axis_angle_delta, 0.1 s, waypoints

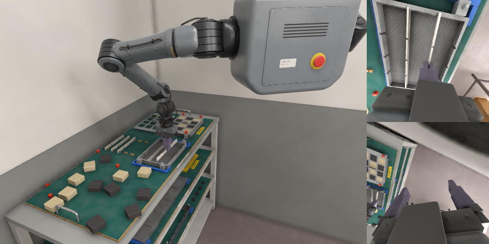R 560 -173 399, 0 0 -100, 0 -100 0, 94. L 299 364 53, -2 2 -100, -57 -82 0, 2. Base. Camera -725 455 656, 90 -15 -41, -18 -98 -3

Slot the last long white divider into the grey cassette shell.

right position: -0.1 0.0 -0.1
left position: 0.0 0.2 -0.4; rotation: 0.44 -0.55 0.71 0.7; gripper: 0.0
base: 0.0 0.0 0.1
